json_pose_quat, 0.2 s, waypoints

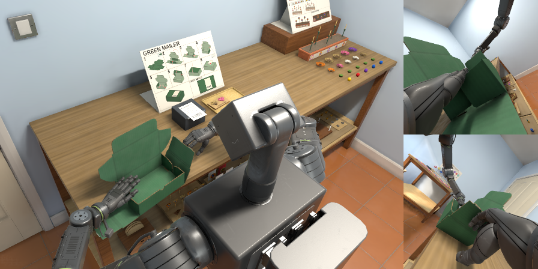R 498 -185 876, 5 52 -85, 8 85 53, 54, tips 13 6 104, 18 73 105, 4 73 105, -11 73 102, -23 74 92. L 481 107 811, 12 -62 -78, -32 72 -62, 24, tips 43 -88 62, 22 -121 81, 4 -129 85, -15 -122 82, -33 -105 69. Base. Camera -186 364 1770, 56 -48 -67, -62 -79 5
{"right": {"position": [0.498, -0.185, 0.876], "rotation": [0.011, 0.046, 0.961, 0.273], "gripper": 0.054, "thumb": [0.013, 0.006, 0.104], "index": [0.018, 0.073, 0.105], "middle": [0.004, 0.073, 0.105], "ring": [-0.011, 0.073, 0.102], "little": [-0.023, 0.074, 0.092]}, "left": {"position": [0.481, 0.107, 0.811], "rotation": [0.004, -0.173, 0.926, -0.335], "gripper": 0.024, "thumb": [0.043, -0.088, 0.062], "index": [0.022, -0.121, 0.081], "middle": [0.004, -0.129, 0.085], "ring": [-0.015, -0.122, 0.082], "little": [-0.033, -0.105, 0.069]}, "base": [0.000, 0.000, 0.000]}

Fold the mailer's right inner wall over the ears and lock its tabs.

{"right": {"position": [0.497, -0.137, 0.884], "rotation": [0.009, 0.029, 0.958, 0.286], "gripper": 0.053, "thumb": [0.013, 0.007, 0.104], "middle": [0.003, 0.073, 0.105], "ring": [-0.011, 0.072, 0.102], "little": [-0.023, 0.075, 0.092]}, "left": {"position": [0.478, 0.105, 0.797], "rotation": [-0.004, -0.175, 0.927, -0.332], "gripper": 0.027, "thumb": [0.049, -0.085, 0.064], "ring": [-0.015, -0.124, 0.079], "little": [-0.034, -0.098, 0.077]}}
